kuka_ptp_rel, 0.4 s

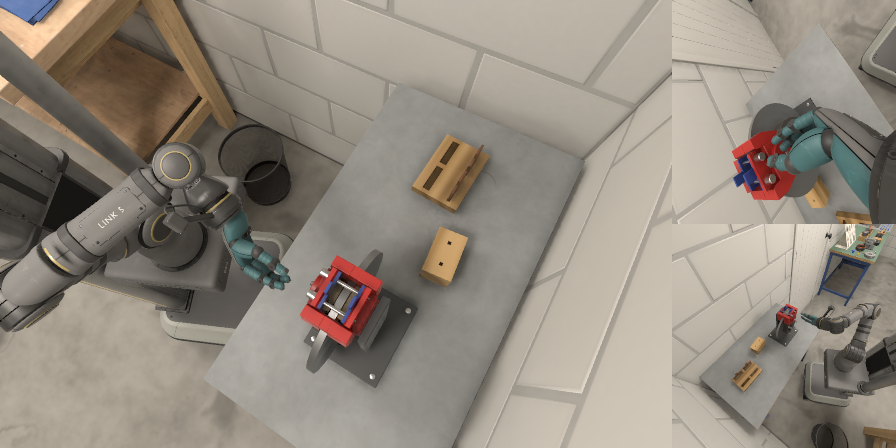R joints -73 -54 -39 129 -87 89 -126, 405 -118 269, 91 -42 0, -16 -35 -92, 15, tips 12 25 105, 21 53 107, 6 54 106. Torso joints 361. Base. Camera 554 -234 846, -12 33 -94, 99 12 -9

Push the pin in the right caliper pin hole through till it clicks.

PTP_REL {A1 1.23, A2 -2.43, A3 10.59, A4 1.63, A5 6.18, A6 7.80, A7 0.03}
GRIP(50.6)
SET_thumb({thumb_x -0.1, thumb_y -3.2, thumb_z -0.1})
SET_index({index_x -0.7, index_y 7.2, index_z -1.6})
SET_middle({middle_x -0.3, middle_y 7.5, middle_z 0.5})
